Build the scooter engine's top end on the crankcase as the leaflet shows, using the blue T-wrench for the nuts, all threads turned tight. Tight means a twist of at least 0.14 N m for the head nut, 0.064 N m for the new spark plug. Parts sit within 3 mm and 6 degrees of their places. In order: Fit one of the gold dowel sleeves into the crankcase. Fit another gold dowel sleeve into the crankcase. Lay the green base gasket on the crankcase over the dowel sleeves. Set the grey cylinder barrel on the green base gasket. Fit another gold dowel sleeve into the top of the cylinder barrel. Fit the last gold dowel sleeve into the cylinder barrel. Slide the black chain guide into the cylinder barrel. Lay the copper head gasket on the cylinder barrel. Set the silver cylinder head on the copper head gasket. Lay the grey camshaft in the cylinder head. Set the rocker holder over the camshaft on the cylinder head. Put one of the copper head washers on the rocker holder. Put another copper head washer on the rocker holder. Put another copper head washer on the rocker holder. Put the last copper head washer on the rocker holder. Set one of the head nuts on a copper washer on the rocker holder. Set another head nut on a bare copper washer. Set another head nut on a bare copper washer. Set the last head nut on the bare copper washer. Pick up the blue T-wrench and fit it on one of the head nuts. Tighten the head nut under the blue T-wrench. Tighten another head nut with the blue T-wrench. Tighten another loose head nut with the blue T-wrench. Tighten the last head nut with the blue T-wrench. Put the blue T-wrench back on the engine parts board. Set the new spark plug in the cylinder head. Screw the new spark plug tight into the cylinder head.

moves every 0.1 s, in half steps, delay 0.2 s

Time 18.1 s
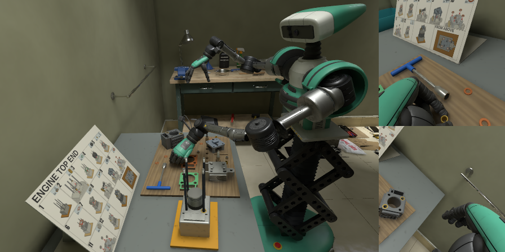C526 R510580557500600500401500487096t515488623i521606624m504606625r487607622l472604602e592571609 L474653475457587526551500586000t515465625i516443626m506456569r490459561l479460555e560592419

L500462500t502493499
L500462502
L500472500
L500486500
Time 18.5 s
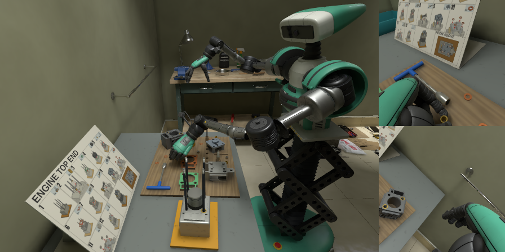C526 R510580557500600500401500487096t515488623i521606624m504606625r487607622l472604602e592571609 L474646475457587526551500586000t515465625i516443626m506456569r490459561l479460555e559590417

hold
hold
hold
hold
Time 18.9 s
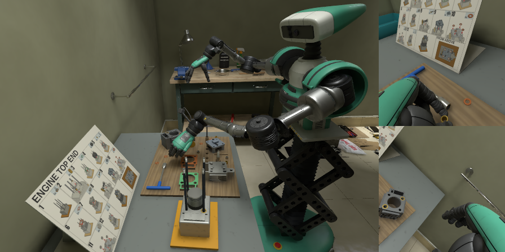C526 R510580557500600500401500487096t515488623i521606624m504606625r487607622l472604602e592571609 L474643475457587526551500586000t516464625i516443626m506456569r490459561l479460555e559589417

L500500502e511526504
Le520546508
Le522550510
L500498500500500500500e523548514
Le526548518
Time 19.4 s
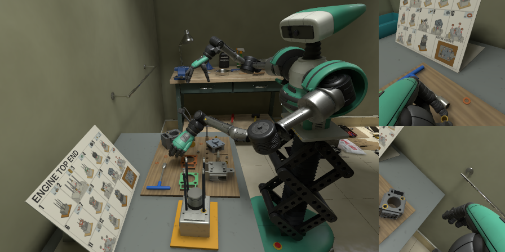C526 R510580557500600500401500487096t515488623i521606624m504606625r487607622l472604602e592571609 L474644475457587526551500586000t516464625i516443626m506456569r490459561l479460555e562597419

Le526544521
Le519530517
hold
hold
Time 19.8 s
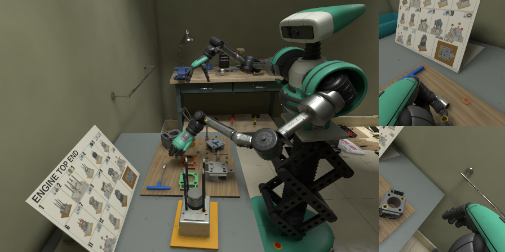C526 R510580557500600500401500487096t515488623i521606624m504606625r487607622l472604602e592571609 L474643475458587526551500586000t516464625i516443626m506456569r490459561l479460555e567605423

hold
L500480500
L500456500
L500428500
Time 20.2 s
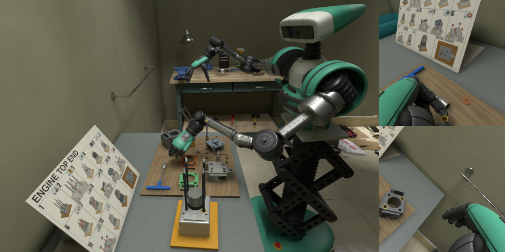C526 R510581557500600500401500487096t515488623i521606624m504606625r487607622l472604602e592571609 L474642475457587525551500586000t516464625i516443626m506456569r490459561l479460555e567605423

L500408500
L498394500
L498392500e475460499
L498392500e474456501
